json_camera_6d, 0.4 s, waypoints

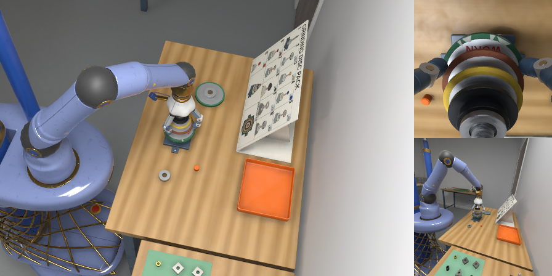R -91 -54 1559, -9 51 85, 65 -62 44, 87, tips 0 -51 147, 45 26 147, -45 26 147. Base. Camera 1402, 8 -51 -86
{"arm": {"position": [-0.091, -0.054, 1.559], "rotation": [-0.759, -0.590, 0.276, 0.646, -0.625, 0.439], "gripper": 0.087, "thumb": [0.000, -0.051, 0.147], "index": [0.045, 0.026, 0.147], "middle": [-0.045, 0.026, 0.147]}, "base": [0.000, 0.000, 0.000]}

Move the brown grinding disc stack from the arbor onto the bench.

{"arm": {"position": [-0.090, -0.055, 1.556], "rotation": [-0.759, -0.590, 0.276, 0.646, -0.625, 0.439], "gripper": 0.068, "thumb": [0.000, -0.037, 0.145], "index": [0.022, 0.013, 0.143], "middle": [-0.022, 0.013, 0.143]}, "base": [0.000, 0.000, 0.000]}
